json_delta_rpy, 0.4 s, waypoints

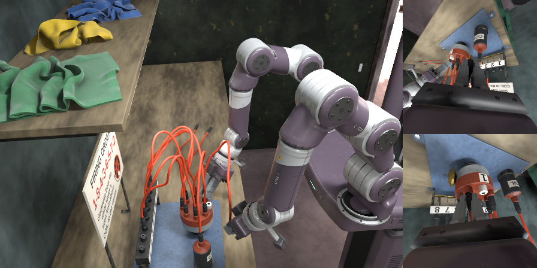R 470 -50 970, 52 29 -81, -50 87 -1, 14. L 401 172 1055, 39 -45 -80, 76 65 1, 13. Base. Camera 460 801 1831, 1 -81 -58, -100 3 -6

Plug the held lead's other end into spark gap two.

{"right": {"position": {"x": -4.8, "y": -2.0, "z": 6.5}, "rotation": {"roll": 0.0, "pitch": 0.1, "yaw": 0.0}, "grip": 0.30}, "left": {"position": {"x": -0.8, "y": -0.2, "z": 0.1}, "rotation": {"roll": -0.1, "pitch": 0.0, "yaw": 0.0}, "grip": 0.00}, "base": {"forward": -0.1, "left": 0.0, "turn_left": 0.0}}
